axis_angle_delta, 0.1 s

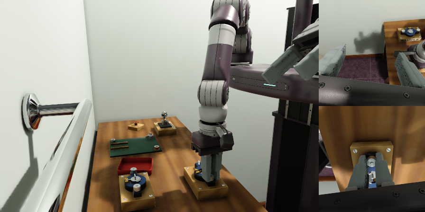R 409 131 60, 0 0 -100, 100 -7 0, 17. L 390 311 350, 76 -13 -63, -35 -91 -22, 94. Base. Camera 764 601 401, -39 -89 -25, -91 41 -2

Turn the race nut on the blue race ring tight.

right position: 0.0 0.0 0.0; rotation: -0.01 -0.01 -1.00 4.0; gripper: 1.0
left position: 0.0 0.0 0.0; rotation: 0.77 -0.64 -0.02 0.1
base: 0.0 0.0 0.0
